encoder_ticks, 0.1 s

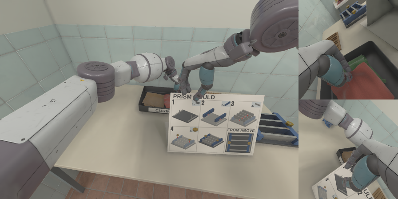R joints 133 60 -88 133 86 -66 39, 554 -106 342, -1 0 -100, 78 63 0, 26, tips 22 34 153, 30 81 154, 6 81 154. L joints 110 5 -100 45 127 -59 -63, 879 -142 71, 0 0 -100, 0 100 0, 0, tips 20 -50 152, 25 -70 154, 8 -56 79. Torso joints 461. Base. Head 6 40. Camera 211 8 589, 76 7 -64, 10 -100 0
3556,2728,1041,3558,3025,1295,2490,26,22,34,153,30,81,154,6,81,154,3299,2108,911,2554,3493,1381,1328,0,20,-50,152,25,-70,154,8,-56,79,461,0,0,2048,2112,2504

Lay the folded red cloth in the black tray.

3556,2728,1042,3558,3025,1295,2490,27,22,35,153,30,81,154,6,82,155,3294,2093,915,2537,3488,1382,1327,0,25,-72,143,29,-47,144,8,-56,79,461,0,0,2048,2112,2504
